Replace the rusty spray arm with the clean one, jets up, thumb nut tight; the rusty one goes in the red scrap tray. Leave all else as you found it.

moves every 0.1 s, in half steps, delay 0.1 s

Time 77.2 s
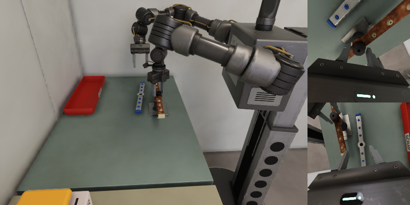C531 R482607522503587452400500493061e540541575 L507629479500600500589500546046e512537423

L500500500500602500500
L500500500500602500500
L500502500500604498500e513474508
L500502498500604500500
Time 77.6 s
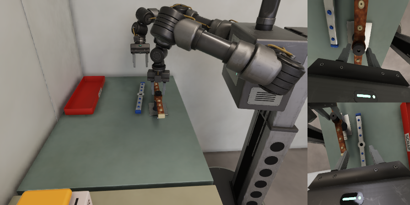C531 R482607522503587452400500493061e540540575 L507629480500600500595499470046e514531424

L500500498502602500500
L500500500502602500500
L500498500500604500500
L502500500500604500500e505494505
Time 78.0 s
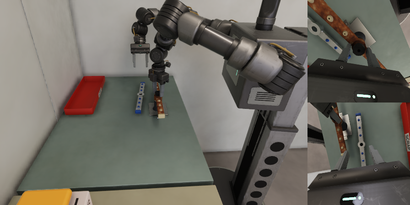C531 R482607522503587452400500493061e540540575 L507629479500600500555500416046e516528425

L500500500500604500500e498502498
L500500500500604500500e498502498
L500498500500604500500e498502498
L500500500500602500500
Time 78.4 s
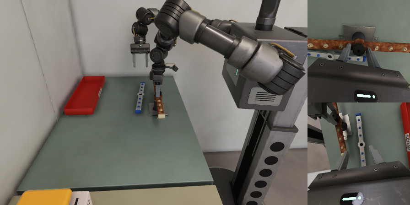C531 R482607522503587452400500493061e540541575 L507629480500600500470500405046e517527426

L500500498500604500500e500498498
L500500500502602500500
L500500500502602498500e498502498
L500498500500604500500e498502498
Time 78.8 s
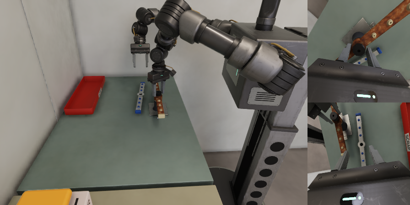C531 R482607522503587452400500493061e540541575 L507629480500600500411500454046e517527426

L500500498500604500500e498502500
L500500500500604500500e498502500
L500500500500602500500e500500500
L500500500500604500500e500500500
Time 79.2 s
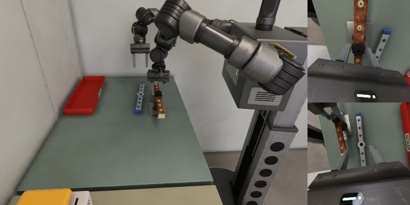C531 R482606522503587452400500493061e540541575 L507629480500600500404500530046e517527426

L500500500500604500500
L502500500500602498500e500498498
L502498498500604500500
L500500498500602500500
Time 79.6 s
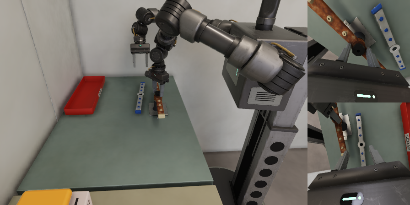C531 R482607522503587452400500493061e540541575 L507629480501600500454500589046e517526426

L500500500500568500500
L500498500500526500500
L500500500500504500500
L500500500
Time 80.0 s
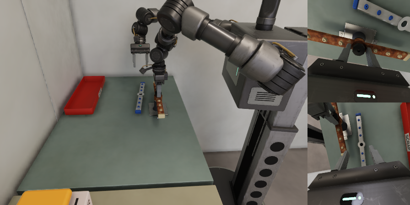C531 R482606522503587452400500493061e540540575 L507629479500600499493501600046e519524428

L500500500500500500460
L500498500500500500460
L500500500500500500460
L500500500
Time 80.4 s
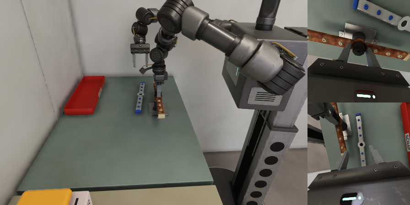C531 R482606522503587452400500493061e540540575 L507629479500600499493501600032e519524428

L500500500500500500468
hold
L500500500500496500500
L500500500500464500500
L500500500500424500500
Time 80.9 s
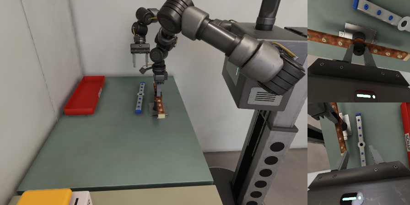C531 R482606522503587452400500493061e540540575 L507629479500600499488501599030e518525427

L500500500500402500500
L500500500500396500500
L500500500500396500500
L500500500500398500500
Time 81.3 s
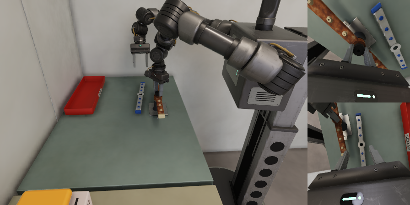C531 R482607522503587452400500493061e540540575 L507629479501600500425501566030e515530425

L500500500500396500500
L500500500500398500500
L500500500500396500500
L500500500500396500500
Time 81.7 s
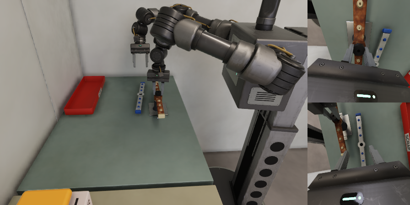C531 R482606522503587452400500493061e540540575 L507629479501600500400501504030e512534423

L500500500498396500500
L500500500498396500500e498508500
L500500500498396500500e502500502
L500500500498396500500e504492503
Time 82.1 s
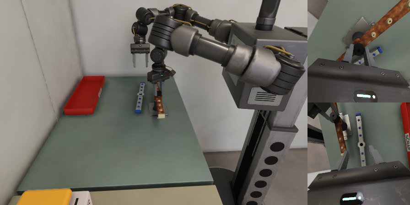C531 R482606522503587452400500493061e540541575 L507629479500600500426501432030e511539422

L500500500498398500500
L500500500498396500500e502498502
L500500500498396500500e502498502
L500498500498396500500e502496502
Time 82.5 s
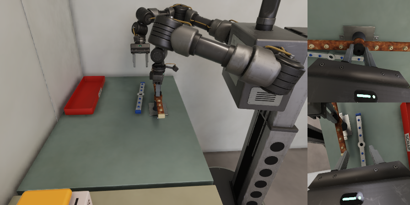C531 R482606522503587452400500493061e540541575 L507629479500600500506500400030e511539422

L500498500498396498500e502498502
L500498500498396498500e504494503
L500498500498396498500e500500500
L500498500498396498500e500498500
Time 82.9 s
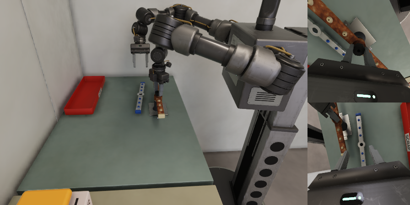C531 R482607522503587452400500493061e540541575 L507629480500600500568500426030e511538422

L500496500500396498500e500500500
L500496500500396498500e502496500
L500496500500396498500e500500500
L500496500500398498500e500498500
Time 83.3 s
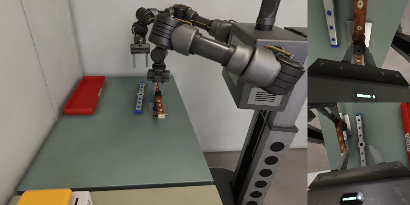C531 R482607522503587452400500493061e540541575 L507629480500600500600500506030e511538422

L500496500500396498500e500496498
L500496500500400498500
L500496500500430498500
L500496500500472498500
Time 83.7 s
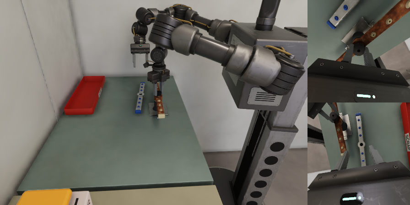C531 R482607522503587452400500493061e540541575 L507629479500600500570500572030e510540422

hold
hold
L500500500500500500500
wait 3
L500500500500500500516
hold
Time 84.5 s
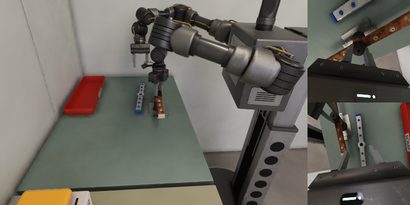C531 R482606522503587452400500493061e540541575 L507629479500600499565500576030e510540422

hold
hold
hold
hold
L502498498500512500500
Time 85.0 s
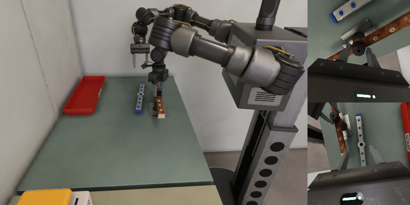C531 R482607522503587452400500493061e540541575 L507629480500600499565500576046e510540422

L500498498500550498500
L500498500500586498500
L500498500502600500500e510472504
L500498500502602500500
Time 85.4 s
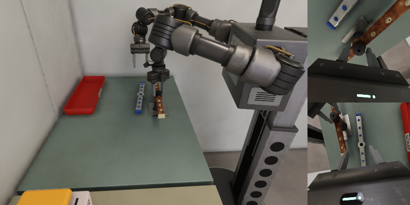C531 R482607522503587452400500493061e540541575 L507629480501600500591500541046e512536422

L500500500500604500500
L500500500500604500500
L500500500500602500500e513474508
L500500500500604500500
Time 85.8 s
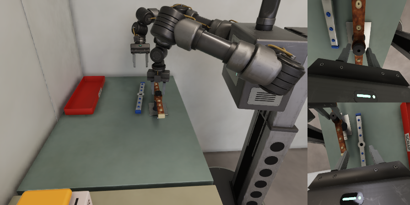C531 R482607522503587452400500493061e540541575 L507629480500600500593500464046e514531424

L502500498500604500500
L500500498502604500500
L500500500502604500500
L500500500500604500500e507488505
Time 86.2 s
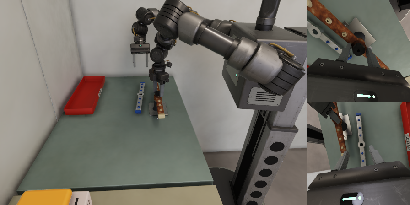C531 R482606522503587452400500493061e540541575 L507629479500600500541500409046e517527426

L500500500500602500500e500500500
L500500500500602500500e498502498
L500500500500604500500e500500500
L500498500500604500500e498502498
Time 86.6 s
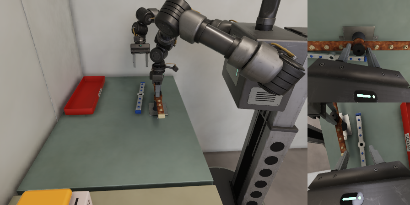C531 R482607522503587452400500493061e540540575 L507629479500600500464500407046e517527426

L500500500500602500500
L500500498500602500500e500498498
L502498500500604500500e497502495
L500500500500602498500e498502498
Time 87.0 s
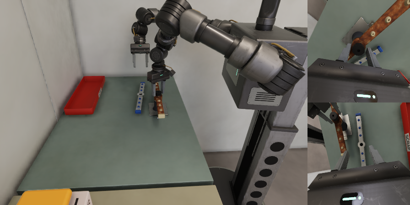C531 R482606522503587452400500493061e540541575 L507629479500600500413500451046e517526426

L498500500500604498500e498502498
L500500500502602500500
L502500500502604500500e500498500
L502500498500604500500e500500500
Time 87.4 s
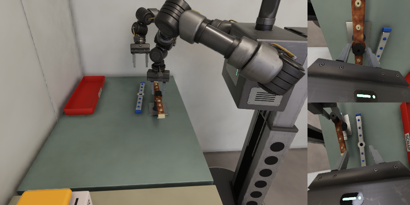C531 R482607522503587452400500493061e540540575 L507629479500600500406500535046e517526426

L500500498500604500500e498504500
L500500500500604500500
L500500500500602500500e502498502
L500498500500592500500
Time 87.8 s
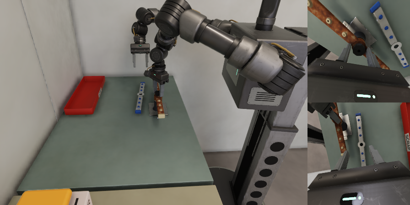C531 R482607522503587452400500493061e540541575 L507629479500600500451500587046e517526426

L500500500500556500500
hold
hold
L500498500500500500460
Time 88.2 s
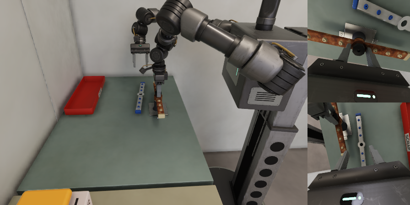C531 R482606522503587452400500493061e540541575 L507629479500600500493500600046e518525427

L500498500500500500460
L500498500500500500460
L500500498500498500461
L500500500
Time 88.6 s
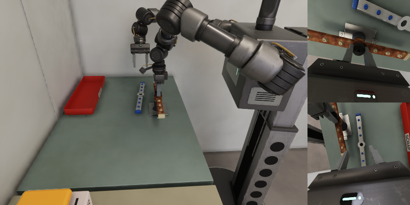C531 R482607522503587452400500493061e540541575 L507629479500600500493500600030e518525427

L500500500500472500500
L500500500500432500500
L500500500500404500500
L500500500500398500500
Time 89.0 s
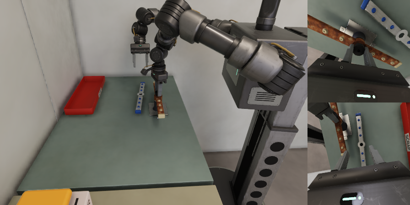C531 R482607522503587452400500493061e540541575 L507629479500600500451500587030e516528425

L500500500500396500500
L500500500500396500500
L500500500500398500500
L500500500500398500500
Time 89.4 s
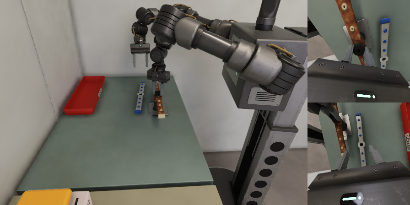C531 R482606522503587452400500493061e540540575 L507629479500600500404500527030e513534423

L500500500500396500500
L500500500500396500500
L500500500500396500500e496512499
L500500500498398500500e500502500
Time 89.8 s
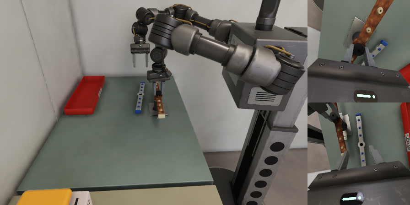C531 R482606522503587452400500493061e540540575 L507629479500600500413500450030e511538422

L500500500498398500500e502498502
L500500500498396500500e500502500
L500500500498396500500e502498502
L500500500498396500500e502498502
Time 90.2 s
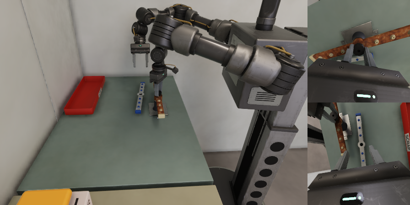C531 R482607522503587452400500493061e540541575 L507629479500600500473500404030e511539422

L500500500498396500500e502496500
L500498500498396498500e502496500
L500498500498396498500e502498502
L500498500498396500500e500500500
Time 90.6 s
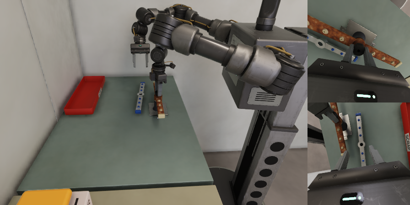C531 R482606522503587452400500493061e540541575 L507629479500600500549500413030e511538422

L500498500500396498500e500498500
L500498500500396498500e500500500
L500496500498396498500e502496500
L500496500500396498500e500498498
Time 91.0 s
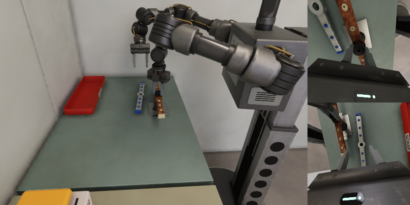C531 R482607522503587452400500493061e540541575 L507629479500600500593500464030e511538422

L500496500500398498500e500496498
L500496500500398498500e500500500
L500496500500396498500
L500496500500398498500e498502498
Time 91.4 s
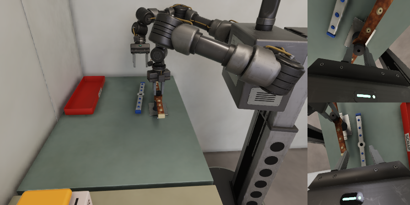C531 R482607522503587452400500493061e540541575 L507629479500600500587500549030e511539422

L500496500500424500500
L500496500500464500500
hold
hold
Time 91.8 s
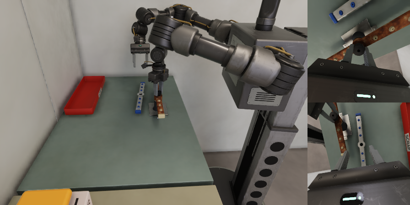C531 R482606522503587452400500493061e540541575 L507629479500600500565500576030e511539422

L500500500500500500500
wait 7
L500500500500500500516
hold
hold
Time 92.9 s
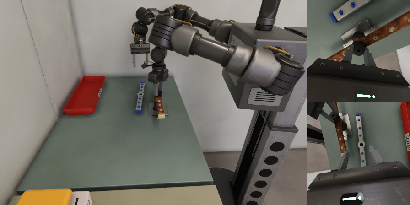C531 R482607522503587452400500493061e540541575 L507629479500600500565500576037e511539422

hold
L500500500500502500500
L500498500500532498500
L500496498500574498500
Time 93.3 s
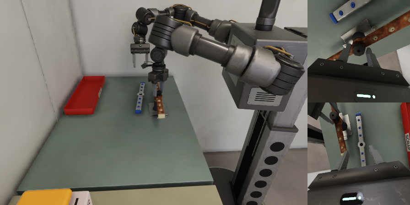C531 R482607522503587452400500493061e540541575 L507628480501600500572500570046e511539422

L500498498502598500500
L502500500502602500500e511472506
L500500500500604500500
L500500500500604500500
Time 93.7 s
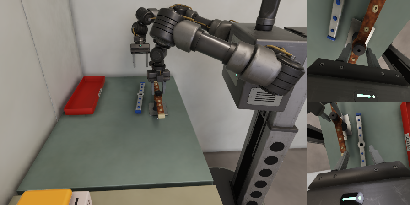C531 R482607522503587452400500493061e540541575 L507628479501600500600499501046e513533423

L500500500500604500500
L500500498500602500500e514474511
L500500498502604500500
L502500500502604500500
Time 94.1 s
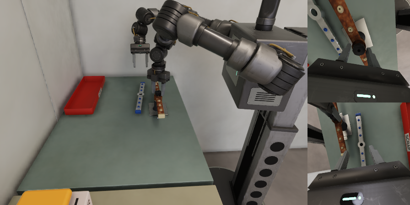C531 R482606522503587452400500493061e540541575 L507629479500600500578499437046e515529425

L502500500500602500500e509486506
L500498500500602500500e504494503
L498500500500602500500e500500500
L500500500500604500500e498502498
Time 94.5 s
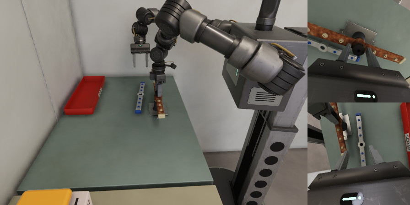C531 R482606522503587452400500493061e540541575 L507628480500600500501500400046e517526426

L500500498500604500500
L500500498500604500500e498502498
L502500500502602500500
L500500500502604498500e498502498
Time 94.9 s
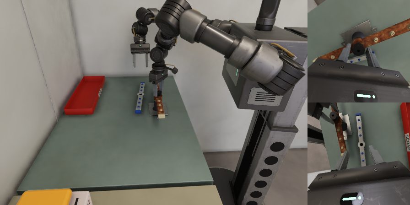C531 R482607522503587452400500493061e540541575 L507629479500600500430500429046e517526426

L500500500500604500500e500500500
L500500500500602500500e500500502
L500498500500602500500e500500500
L500500500500604500500e500500500
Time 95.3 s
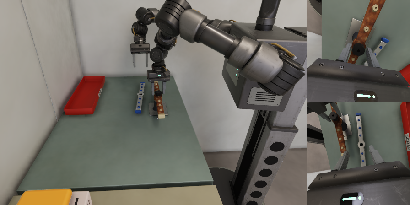C531 R482607522503587452400500493061e540541575 L507628479500600500400500499046e517526426

L500500500500604500500e498502498
L500500500500602500500
L500500500500572500500e500500498
L502498498500530500500
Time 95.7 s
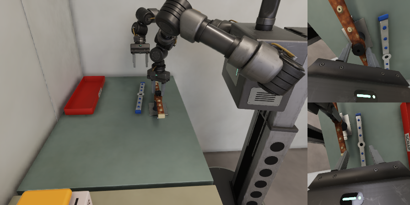C531 R482607522503587452400500493061e540541575 L507629480500600500423500563046e517526426

hold
L500500500
L500500500500500500460
L500500500500500500460
L500500500500500500460
